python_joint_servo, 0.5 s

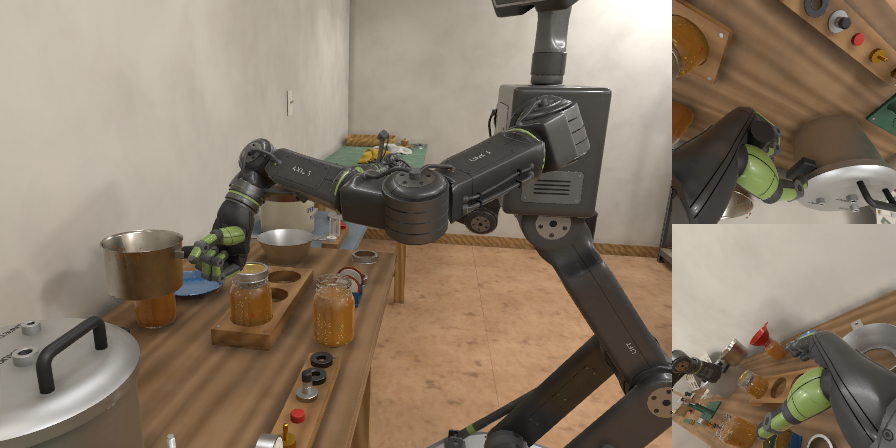R joints 7 22 4 114 -97 58 -143, 463 -124 227, 0 99 -17, 100 0 -1, 96, tips 15 -12 123, 21 106 124, 4 106 125, -13 107 122, -28 104 102. L joints 67 47 -63 81 35 -95 -84, 581 464 202, 37 89 -26, -1 28 96, 13, tips 21 -11 123, 20 -42 64, 5 -36 69, -9 -30 64, -17 -34 88. Torso joints 428. Base. Camera 231 1159 500, 18 -94 -27, -98 -19 1
right.servo_j([0.117, 0.390, 0.065, 1.982, -1.700, 1.019, -2.492])
right.gripper.move(0.096)
right.move_thumb(0.015, -0.012, 0.123)
right.move_index(0.021, 0.106, 0.124)
right.move_middle(0.004, 0.106, 0.125)
right.move_ring(-0.013, 0.107, 0.122)
right.move_little(-0.028, 0.104, 0.102)
left.servo_j([1.175, 0.824, -1.099, 1.417, 0.605, -1.665, -1.463])
left.gripper.move(0.013)
left.move_thumb(0.021, -0.011, 0.123)
left.move_index(0.020, -0.042, 0.064)
left.move_middle(0.005, -0.036, 0.069)
left.move_ring(-0.009, -0.030, 0.064)
left.move_little(-0.017, -0.034, 0.088)
torso.move(0.428)
base.move(0.000, 0.000, 0.000)

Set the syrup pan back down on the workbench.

right.servo_j([0.116, 0.390, 0.066, 1.982, -1.698, 1.019, -2.493])
left.servo_j([1.009, 0.852, -1.119, 1.334, 0.550, -1.445, -1.398])
left.gripper.move(0.012)
left.move_thumb(0.021, -0.012, 0.123)
left.move_index(0.020, -0.043, 0.062)
left.move_middle(0.005, -0.036, 0.068)
left.move_ring(-0.009, -0.032, 0.064)
left.move_little(-0.016, -0.031, 0.085)
